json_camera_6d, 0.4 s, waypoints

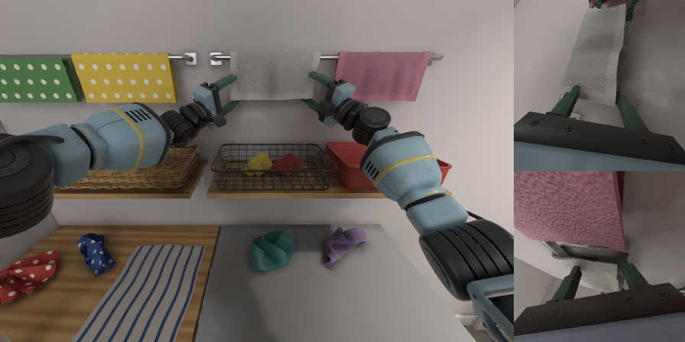R 160 -246 590, -56 -66 50, -2 62 79, 68. L -70 -237 588, 62 -64 45, 1 59 81, 68. Base. Head 0 26. Camera 618, 0 -90 -44
{"right": {"position": [0.160, -0.246, 0.590], "rotation": [0.826, -0.431, 0.363, -0.023, 0.617, 0.786], "gripper": 0.068}, "left": {"position": [-0.070, -0.237, 0.588], "rotation": [0.784, 0.499, -0.370, 0.010, 0.586, 0.810], "gripper": 0.068}, "base": [0.000, 0.000, 0.000], "head": [0.000, 0.455]}

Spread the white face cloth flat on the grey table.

{"right": {"position": [0.160, -0.247, 0.588], "rotation": [0.826, -0.431, 0.363, -0.023, 0.617, 0.786], "gripper": 0.061}, "left": {"position": [-0.070, -0.238, 0.587], "rotation": [0.784, 0.499, -0.370, 0.010, 0.586, 0.810], "gripper": 0.053}, "base": [0.000, 0.000, 0.000], "head": [0.000, 0.456]}
